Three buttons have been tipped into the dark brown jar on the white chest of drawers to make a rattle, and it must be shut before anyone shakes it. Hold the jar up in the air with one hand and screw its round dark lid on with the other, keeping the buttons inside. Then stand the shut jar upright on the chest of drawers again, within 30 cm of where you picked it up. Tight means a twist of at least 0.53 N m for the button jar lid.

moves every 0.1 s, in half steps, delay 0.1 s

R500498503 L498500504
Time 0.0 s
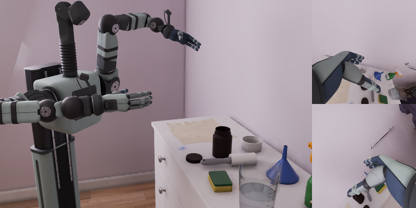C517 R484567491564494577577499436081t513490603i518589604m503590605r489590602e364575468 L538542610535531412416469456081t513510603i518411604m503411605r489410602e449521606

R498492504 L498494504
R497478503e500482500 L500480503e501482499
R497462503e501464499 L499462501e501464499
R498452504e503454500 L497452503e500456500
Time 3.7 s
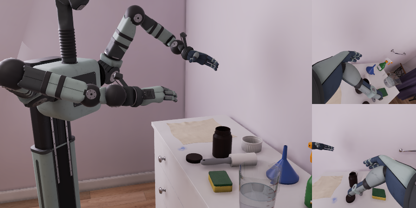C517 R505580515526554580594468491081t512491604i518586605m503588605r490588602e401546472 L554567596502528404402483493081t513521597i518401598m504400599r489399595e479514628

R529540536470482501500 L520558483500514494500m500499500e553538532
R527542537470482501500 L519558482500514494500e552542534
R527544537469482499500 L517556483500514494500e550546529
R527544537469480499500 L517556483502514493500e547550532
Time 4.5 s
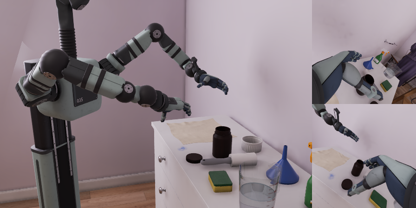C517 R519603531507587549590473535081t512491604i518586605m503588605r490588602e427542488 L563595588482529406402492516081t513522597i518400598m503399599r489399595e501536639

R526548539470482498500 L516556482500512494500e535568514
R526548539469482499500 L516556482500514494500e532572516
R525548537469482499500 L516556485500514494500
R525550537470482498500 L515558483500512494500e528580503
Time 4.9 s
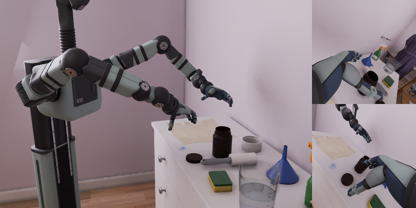C517 R525613538502595531584482551081t512491604i518586605m503588605r490588602e439543500 L567607585474530408403496526081t513522597i518400598m503399599r489399595e508551641

R526552536470480498500 L515558481500512494500e523584503
R526552536470480498500 L516556482500512494500e520592498
R525554537470482498500 L516556482500512494500e516602493
R523550536476486498500 L512552483500508497500e509592497
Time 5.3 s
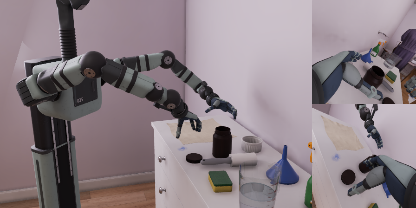C517 R531625546500600509575495565081t512491604i518586605m503588605r490588602e449549514 L571620581466531411406500535081t513522597i518400598m503399599r489399595e512570641

R521544530482490498500 L507542490
R514534523 L503528492
R508524517 L500518492
R503514509499500499500 L497510491
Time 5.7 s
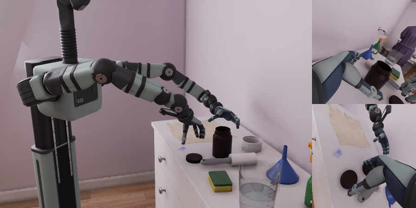C517 R536633551500600500572500569081t512491604i518586605m503588605r490588602e454557522 L573628579466531411407500536081t513522597i518400598m503399599r489399595e512582640

R500506503 L496502496
hold
hold
hold
hold
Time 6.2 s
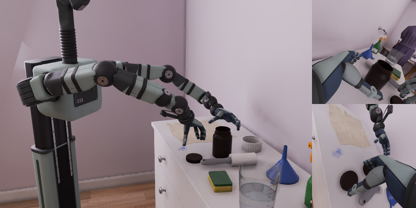C517 R536635551500600500572500569081t512491604i518586605m503588605r490588602e454558523 L574629579466531411407500536081t513522597i518400598m503399599r489399595e512583640

hold
hold
R493496498 L493496498
L489494497
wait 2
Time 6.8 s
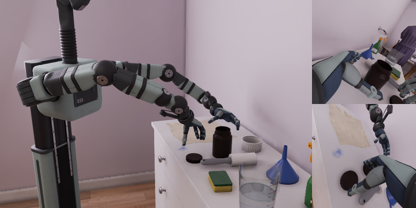C517 R536634551500600500572500569081t512491604i518586605m503588605r490588602e454557523 L573628578466531411407500536081t513522597i518400598m503399599r489399595e512581640

R496498498
hold
R496502498t500502501i500499500m500498500r500498500 L494500494t500498501i500501501m500502501r500501501
R499520496 L488516473t500497501i500501500r500502502
R504540493 L483532450t500492503i500503501m500503501
R506556492 L476544429t500499501i500499500m500501500
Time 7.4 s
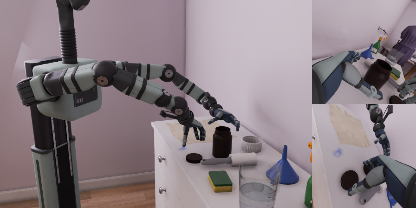C517 R536637551500600500572500569079t512492604i517582606m503586605r490586602e455561523 L572631575466531411407500536081t513520598i518401598m503401600r489400596e513583637

R503560494i500504499 L473544420t500497501i500501501m500501500
R500552497 L475534433t500494503i500504502m500502501
R497538497 L477522450t500502499i500501501m500499500
R496524501 L481512468m500499500
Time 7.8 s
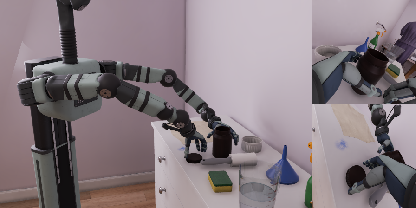C517 R538651549500600500572500569080t513493604i518585606m503586605r490586602e457571524 L567641558466531411407500536081t512514601i517404600m503403600r489401597e513586628

R496512501 L486506480
R494506500
hold
hold
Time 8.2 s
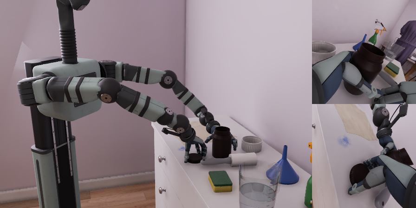C517 R538653550500600500572500569080t513493604i518586605m503586605r490586602e457573524 L566642556466531411407500536081t512519598i518401599m503401600r489401597e513587626

Rt500503500m500498500r500498500 Lt500498501i500502501m500502501r500502501
Rt500505500i500497500m500495500r500495500 Lt500495503m500505503r500505503
Rt500505500
Rt500505500i500497500m500494500r500495500 Lt500497502m500505503r500505503
Rt500505500i500496500m500494500r500495500 Lt500498501m500505503r500505503
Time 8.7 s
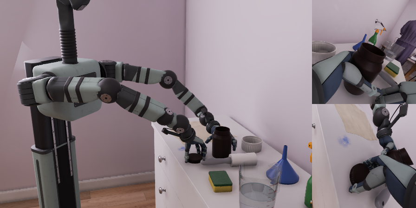C517 R538653550500600500572500569071t513499605i517582606m503582605r490581602e457573524 L566642556466531411407500536081t512515601i518403600m504406603r490406600e513587626

Rt500505500i500496500r500495500 Lt500496502m500505502r500505502
Rt500505500i500496500m500494501r500495500 Lt500495502m500505501r500505501
Rt500499500i500497500m500499501r500495500 Lt500495502m500505500r500505500
Rt500499500i500496500r500495500 Lt500495502m500505500r500506500
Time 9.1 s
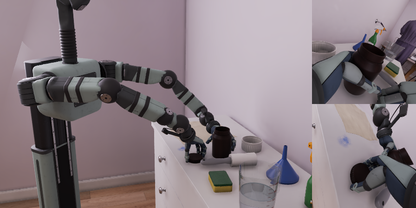C517 R538653550500600500572500569064t513502604i517578606m503579605r490575602e457573524 L566642556466531411407500536081t512511603i518403600m504412605r490412602e513587626

Rr500495500 Lm500506500r500501500
Ri500496500r500501500 Lt500502499m500506500
Rt500509501i500498500m500498500r499500500 Lt501500500i500501501m500501501r500502501
Rt500522500i500492501m500494500r500499500 Lt501488503i500507503m500504501r500503501
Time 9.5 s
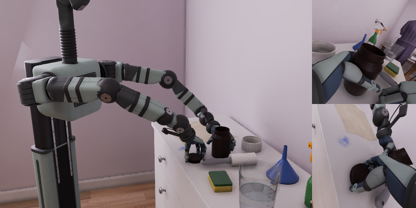C517 R537653550500600500572500569065t513499604i517575606m503579606r490573602e457573524 L566642556466531411407500536081t512510603i518403600m504416605r490413602e513587626

Rt501533496i500485499m500490499r500496500 Lt501474504i500514505m500507501r500505501
Rt501533495i500482499m500490499r501495500 Lt501467502i500517504m500511500r500505501
Ri499480499m500489499r501494500 Li500513503m500512500r500506501
Lt499470501i500513504m500515499r500507501
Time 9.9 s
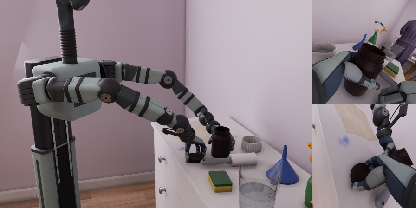C517 R537653550500600500572500569060t513504605i518576605m503578605r489574602e457573524 L566642556466531411407500536076t514502605i517412603m504416606r489414602e513587626

Li500510503m500516499r501508501
Li500511503
hold
hold
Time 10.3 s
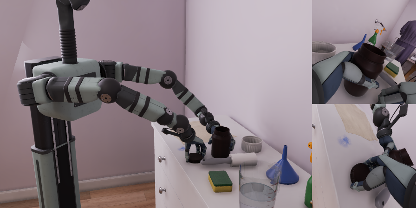C517 R537653550500600500572500569060t513504605i517576606m503578605r489574602e457573524 L566642556466531411407500536075t513502605i517413603m503417606r490415602e513587626

hold
L497500500
hold
Lt498471501i500509503
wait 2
R496484498500498500500
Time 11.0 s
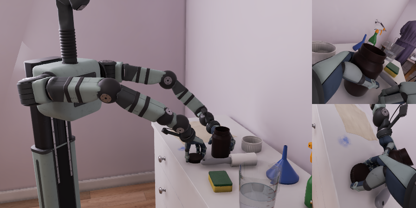C517 R537653550500600500572500569060t513504605i517576606m503578605r489574602e457573524 L566642556466531411407500536076t513503605i517411603m503418606r490415602e513587626

R496460498
R492438494500488500500 L494490500t497471501r500507501
R486424491500474500500 L494476500
R479418487501466501500 L489456494500502500500
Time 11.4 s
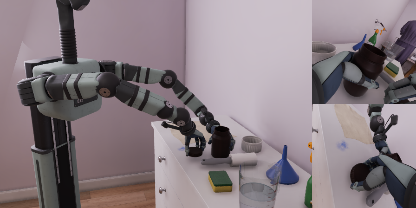C517 R536641549500600499565500576060t513504605i517576606m503578605r489574602e455565522 L566640556466531411407499536076t511503605i517412603m503418606r489415602e513584627

R473420484501464501500 L478442488499506499500
R469426480500464500500 L468442484499510499500t500472501i500508502r501508501
R467432477500464500500 L458450479500510500500
R464438474500466500500 L451462475499510501500
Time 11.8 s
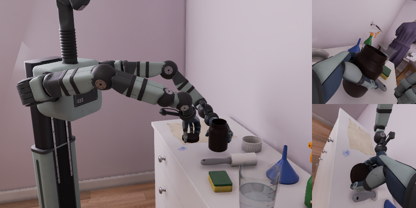C517 R530623544500600500538500592060t513504605i517576606m503578605r489574602e453558518 L558628552460530414409500542075t511502605i517413604m503418606r489416602e513572626

R461440471500466500500 L448470472499510501500
R457444469501464501500t499531495i500481499m501490500 L447476471499508501500
R455448468501464501500 L444480470497508500500t502472501i500507502m502515499
R453452465500464500500 L443486469499508499500
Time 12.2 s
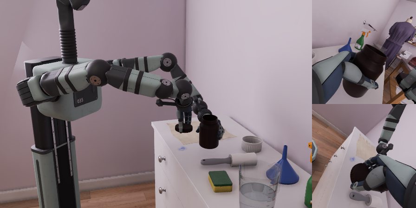C517 R521611537500600500512500599060t512504605i518575606m503578606r489574602e450554512 L547624545454529416412500548075t511502605i518413604m503418606r489416602e512564623

R451456466500464500500 L443488469500508500500
R451460466501464501500 L441490470499506501500
R451464466501464501500 L441492470499506501500
R453468465500466500500e488488481 L443494469499506501500
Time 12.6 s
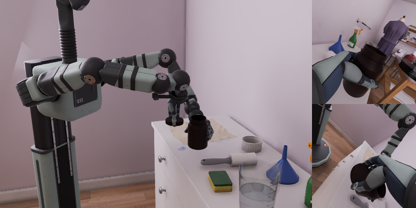C517 R513603530500600500487500599060t512504605i518575606m503578606r490574602e447552507 L536622540450528418414499552075t512502605i518413604m503418606r490416603e511559619

R453470465499466501500e485480484 L443496469500506500500
R453474468499464501500e488488487 L441496470500506500500
R455478471500464500500t502532495m501490499e492496489 L440496469499506501500i499506501r500508501
R458480471500464500500 L443498469499506501500
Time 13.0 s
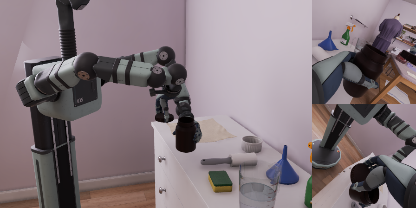C517 R502597522500600500458500591060t512504605i518575606m504578606r490574602e443547504 L522622532446527420417499556074t512502605i517413604m503417606r489416603e509556614

R460484472500464500500 L443500469500506500500
R465488475500464500500 L443500469499506499500
R468490478499466501500 L441498470499506499500
R472494482499466501500 L441498470499504501500
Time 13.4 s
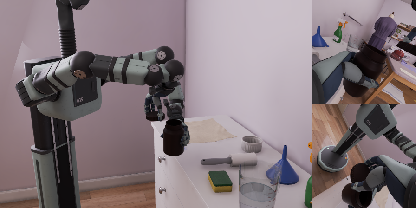C517 R495595516500600500435500576060t513504605i518575606m504578606r490574602e442546502 L509622525443526422419500559074t512502605i517413603m503417606r489416603e508556608

R476496487500464500500 L441498470499504501500
R483500491500468500500e507504510 L441500470500506500500
R489502494500474500500e508500514 L444500470500506500500
R492500497500480500500e508500514 L448498475499504501500
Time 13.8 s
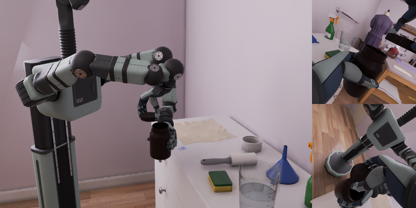C517 R493595514500600500421500561060t513504605i518575606m504578606r490574602e442545504 L498622519440526424421500562074t512502605i517413603m503417606r489416603e505556602

R494500500499484501500e507502513 L455498479
R496500501 L465498484500502500500
R496500501500498500500 L475498488500504500500
Rt503532495i498482499m500490499 L486496494t500473501i500505502m501516500r500509501
